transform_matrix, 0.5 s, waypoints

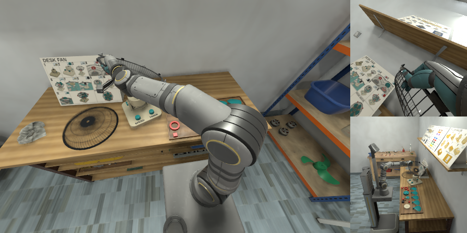R 505 353 335, 59 44 -68, 70 15 70, 0, tips 34 55 92, 16 31 100, 4 33 98. Base. Head -9 53. Camera 13 149 607, 60 -9 -79, -15 -99 0
matrix: -0.410 0.699 0.586 0.505 0.884 0.147 0.443 0.353 0.224 0.700 -0.678 0.335; gripper: 0.000; thumb: 0.034 0.055 0.092; index: 0.016 0.031 0.100; middle: 0.004 0.033 0.098
base: 0.000 0.000 0.000
head: -0.148 0.919

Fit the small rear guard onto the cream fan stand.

matrix: -0.288 0.515 0.807 0.489 0.914 0.400 0.070 0.403 -0.287 0.758 -0.586 0.225; thumb: 0.019 0.065 0.087; index: 0.015 0.019 0.092; middle: 0.004 0.032 0.098
